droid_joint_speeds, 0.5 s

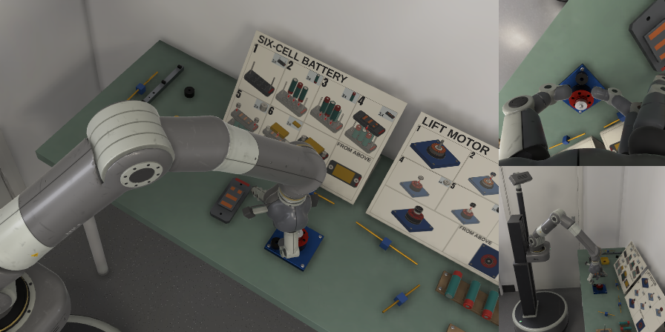R joints 42 40 6 91 -20 56 -91, 543 -360 866, 1 0 -100, 73 68 0, 32, tips 0 -29 158, 30 124 158, 0 26 161, -30 120 161. Torso joints 718. Camera -72 -502 1984, 54 22 -81, 50 -86 10

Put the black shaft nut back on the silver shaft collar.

[-0.01, 0.11, -0.01, 0.01, 0.03, -0.15, 0.06, 0.79, 0.000, 0.000, 0.000, 0.000, 0.000, 0.000, 0.000, 0.000, 0.000, 0.000, 0.000, 0.000, 0.000]
